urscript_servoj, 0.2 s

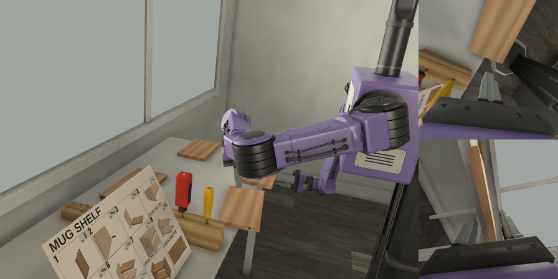R joints 2 62 96 76 -122 99 46, 331 -438 770, 100 0 0, 0 0 100, 50. L joints 72 31 91 104 50 103 -29, 417 49 942, -13 -5 -99, -93 -35 14, 0. Torso joints 845. Base. Camera 208 1063 1458, 29 -90 -34, -94 -33 7
servoj([0.0321, 1.0844, 1.6787, 1.3228, -2.1228, 1.7256, 0.8068]) # right
rq_move(120) # right
servoj([1.2633, 0.5423, 1.5882, 1.8110, 0.8641, 1.7945, -0.5033]) # left
rq_move(255) # left
set_torso([0.845])
set_base([0.000, 0.000, 0.0000])

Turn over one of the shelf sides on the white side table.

servoj([0.1019, 1.0681, 1.6745, 1.2981, -2.0711, 1.6401, 0.8499]) # right
